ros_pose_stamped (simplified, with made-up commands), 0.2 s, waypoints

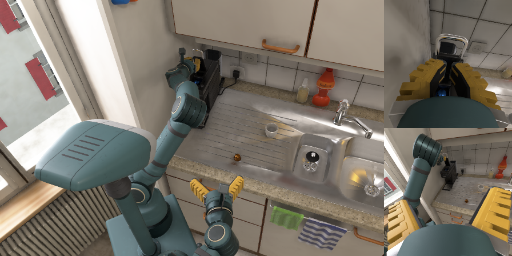R 269 -73 548, 35 92 -19, 93 -36 -1, 87. L 478 633 355, 67 67 -34, 71 -71 0, 9. Camera 73 -557 1434, 18 60 -78, 92 -38 -8
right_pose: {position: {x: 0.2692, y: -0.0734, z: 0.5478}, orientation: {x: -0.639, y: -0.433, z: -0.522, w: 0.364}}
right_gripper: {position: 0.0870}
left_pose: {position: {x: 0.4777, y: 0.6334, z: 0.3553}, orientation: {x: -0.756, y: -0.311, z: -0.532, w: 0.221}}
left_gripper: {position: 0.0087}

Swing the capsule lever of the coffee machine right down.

right_pose: {position: {x: 0.2692, y: -0.0733, z: 0.5478}, orientation: {x: -0.639, y: -0.433, z: -0.522, w: 0.364}}
left_pose: {position: {x: 0.4805, y: 0.6356, z: 0.3863}, orientation: {x: -0.710, y: -0.293, z: -0.591, w: 0.245}}
left_gripper: {position: 0.0000}
